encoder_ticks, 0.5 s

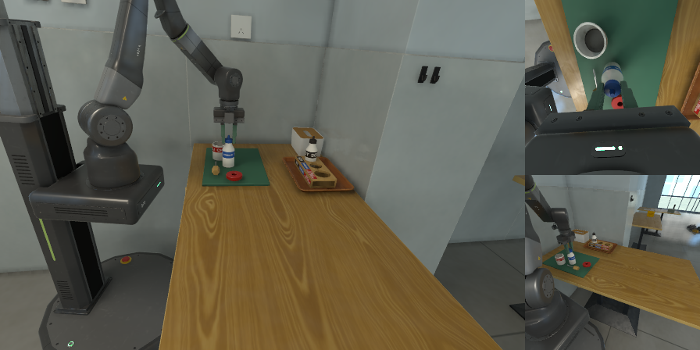R joints -44 29 104 0 47 -56, 390 231 119, 0 0 -100, 98 18 0, 29. Torso joints 396. Base. Camera 522 -778 469, 1 90 -44, 100 2 6
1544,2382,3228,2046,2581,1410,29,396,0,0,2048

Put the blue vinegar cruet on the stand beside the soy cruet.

1562,2362,3190,2051,2638,1390,0,396,0,0,2048
